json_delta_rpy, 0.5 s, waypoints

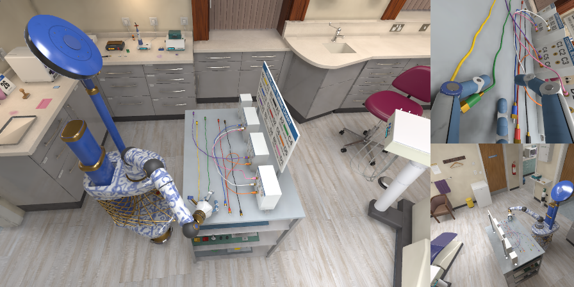R 525 -279 927, 39 79 -47, 88 -17 45, 48, tips 0 -32 147, 28 16 147, -28 16 147. Base. Camera 496 -793 1968, 6 65 -75, 100 -7 2

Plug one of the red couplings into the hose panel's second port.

{"arm": {"position": {"x": -2.0, "y": -4.8, "z": 38.9}, "grip": 0.34, "thumb": {"thumb_x": 0.0, "thumb_y": 0.1, "thumb_z": 0.5}, "index": {"index_x": 0.3, "index_y": 0.1, "index_z": 0.0}, "middle": {"middle_x": -0.3, "middle_y": 0.3, "middle_z": -0.1}}, "base": {"forward": 0.1, "left": 0.2, "turn_left": 0.0}}
